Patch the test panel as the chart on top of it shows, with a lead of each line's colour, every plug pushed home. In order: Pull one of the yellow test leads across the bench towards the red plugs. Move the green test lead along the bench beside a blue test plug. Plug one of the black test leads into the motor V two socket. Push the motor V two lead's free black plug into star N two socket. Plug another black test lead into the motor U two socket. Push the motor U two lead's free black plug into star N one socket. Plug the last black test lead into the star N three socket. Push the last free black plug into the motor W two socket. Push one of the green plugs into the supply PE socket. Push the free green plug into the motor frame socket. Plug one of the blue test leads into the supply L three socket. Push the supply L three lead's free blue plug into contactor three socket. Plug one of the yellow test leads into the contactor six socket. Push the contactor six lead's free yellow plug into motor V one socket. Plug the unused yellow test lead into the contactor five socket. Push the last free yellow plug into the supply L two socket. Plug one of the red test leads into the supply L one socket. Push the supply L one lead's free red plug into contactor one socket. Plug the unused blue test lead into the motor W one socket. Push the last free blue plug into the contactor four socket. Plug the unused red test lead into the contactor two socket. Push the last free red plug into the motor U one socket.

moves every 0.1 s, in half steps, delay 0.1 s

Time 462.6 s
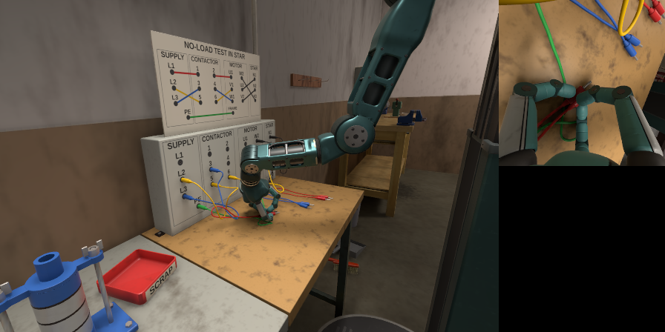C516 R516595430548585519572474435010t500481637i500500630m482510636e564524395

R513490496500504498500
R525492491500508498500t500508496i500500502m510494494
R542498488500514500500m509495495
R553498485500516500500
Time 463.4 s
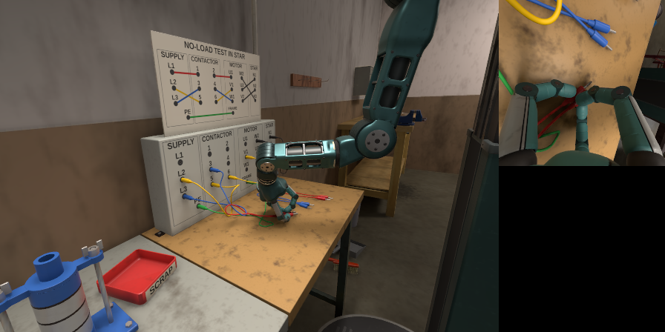C516 R534594424552585510558474423010t500481637i499500630m482510637e578527392

R553500483500516500500
R546500488500514498500
R529502492500510498500
R513508496t500507496m509495495
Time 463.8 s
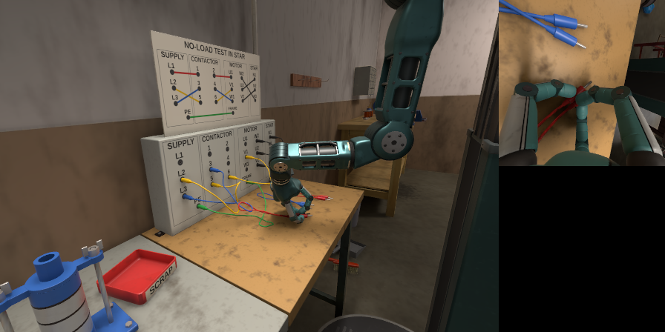C516 R543594422552585505551474418010t500481637i499500630m482510637e584528391

R502508498t500503499i500500501m504498498
Rt500499500i501500500m499500500
R498502502
Rt500498500i502501500m498501500
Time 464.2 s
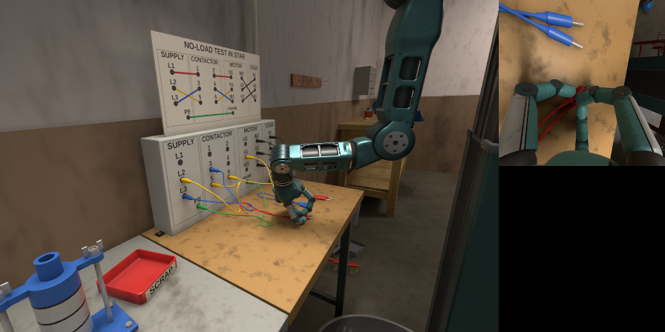C516 R543595421553585505550474417011t500480638i500500631m481511638e585528391

R500500500t500497500i503502500m498501500
R500498500t500496500i504502501m496502500
R500486500t500492499i515509503m492504499
R500470500t500492499i521512505m492505500
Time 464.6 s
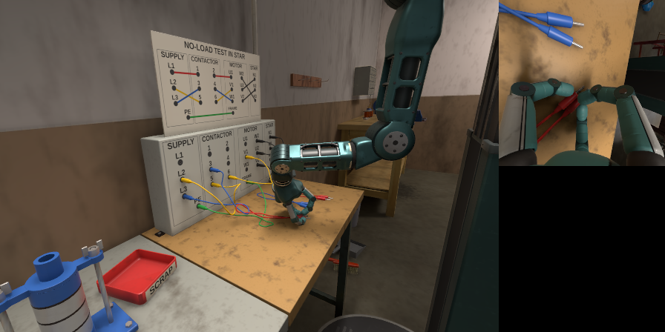C516 R543595421553585505550474417018t500477638i503502631m478513638e585528391

R502456500t500495499i519511504m495503499
R502450500t500499499i512507503m500500499
R500460500m503499499
Rt500501500
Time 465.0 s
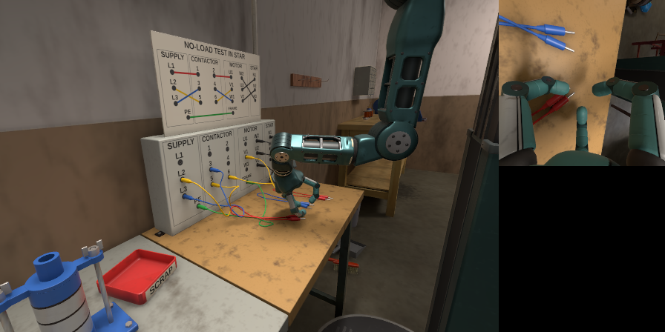C516 R543586421552585505550474417042t500471636i523513636m473516637e587528391

hold
hold
R489480492495502509500t500496501i504502501m497502501
R474464482489504521500t500493506i509505508m492505508
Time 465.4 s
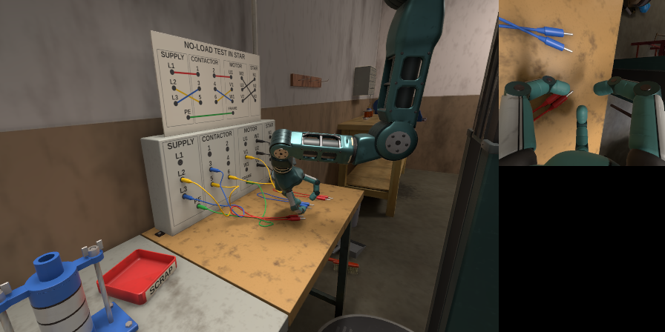C516 R543584421552585504550474417041t500471636i524514636m475515636e586528391

R454472465481506536500t500486515i513507516m488507516
R442494454478506545500t500486514i512507514m488507514
R449516461478506539500
R467530475484506528500
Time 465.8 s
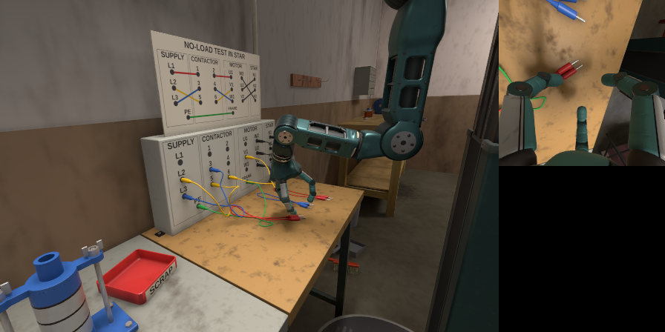C516 R533581414529595491553477419072t500456651i539522651m461522651e589528390

R486526488492504515500
hold
hold
hold
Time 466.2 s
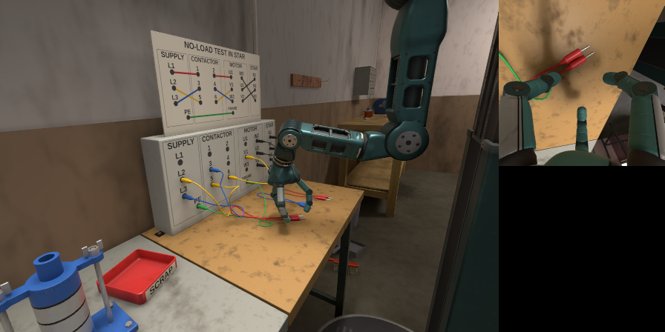C516 R530585411519597486554477419076t500454652i540523652m460523653e592528390

R500510502
R500520502
R500526502
R500524502
R500520500
